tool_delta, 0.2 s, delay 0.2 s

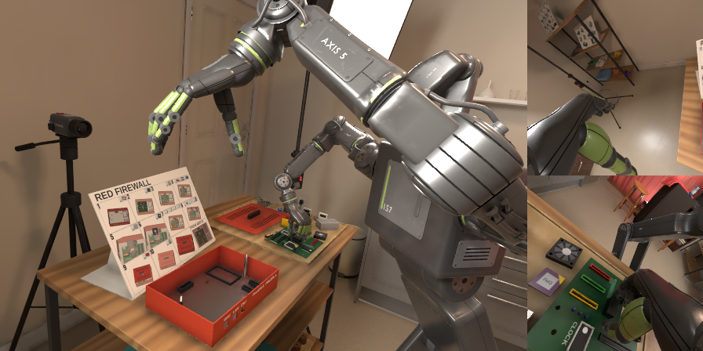R 189 530 1156, -8 100 5, 85 10 -52, 26, tips 15 18 124, 15 76 125, 6 44 74, -10 40 66, -22 39 60. L -86 90 479, 0 100 0, 97 0 24, 96, tips 15 12 123, 21 -106 124, 4 -106 125, -13 -107 122, -28 -104 102. Base. Camera 568, 3 25 97, 99 -11 0

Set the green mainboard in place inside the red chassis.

R500501502500500500496t500506500i500496500m500500500r500500500l501500501 L500500500500500500500 B500500500
